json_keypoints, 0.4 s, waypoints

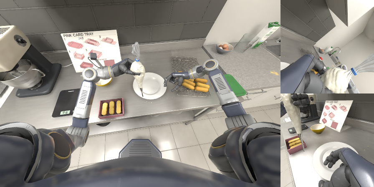R 462 -188 137, -46 45 -77, 71 71 0, 40, tips 15 19 125, 23 74 125, 6 74 125, -10 41 66, -21 39 60. L 452 2 306, -37 -93 0, -93 37 0, 15, tips 14 -19 125, 24 -49 125, 7 -49 126, -10 -41 60, -21 -41 54. Base. Head 0 58. Camera 103 0 640, 53 0 -85, 0 -100 0
{"right": {"points": [516.8, -242.7, 228.7, 441.0, -209.4, 136.8, 483.1, -167.1, 136.8], "thumb": [15.1, 19.3, 124.6], "index": [23.3, 73.8, 125.3], "middle": [5.8, 74.4, 125.2], "ring": [-9.7, 40.5, 66.2], "little": [-21.3, 39.0, 59.7]}, "left": {"points": [496.7, 113.4, 305.6, 435.7, 8.5, 305.6, 468.4, -4.5, 305.7], "thumb": [13.7, -18.5, 124.9], "index": [24.4, -48.6, 125.2], "middle": [6.7, -48.8, 126.2], "ring": [-9.6, -41.4, 59.7], "little": [-21.4, -40.5, 54.4]}, "base": [0.0, 0.0, 0.000], "head": [0.000, 1.013]}

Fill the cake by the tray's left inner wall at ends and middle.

{"right": {"points": [516.6, -242.8, 228.7, 440.8, -209.6, 136.8, 483.1, -167.2, 136.8], "thumb": [15.2, 19.5, 124.2], "index": [23.3, 74.0, 125.4], "middle": [5.8, 74.5, 125.3], "ring": [-10.1, 40.5, 65.9], "little": [-20.5, 39.0, 59.1]}, "left": {"points": [496.5, 113.2, 306.0, 442.2, 5.7, 306.0, 461.5, -2.1, 306.1], "thumb": [15.6, -30.1, 123.9], "index": [23.0, -44.7, 123.7], "middle": [6.0, -44.1, 124.1], "ring": [-9.7, -40.9, 60.1], "little": [-21.2, -40.4, 54.6]}, "base": [-3.8, 8.7, 0.012]}
